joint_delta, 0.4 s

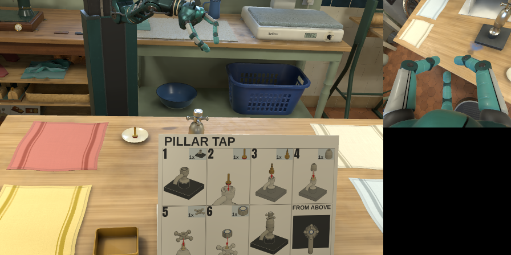R joints -9 -5 124 49 -49 108, 511 156 286, 73 26 -63, -24 -77 -59, 35, tips 0 -26 152, 22 13 152, -22 13 152. Torso joints 818. Base. Camera 1497 -468 716, -72 42 -55, 47 88 7

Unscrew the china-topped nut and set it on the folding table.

R505501500504497498499t500501500i500500500m500500500 B577495424
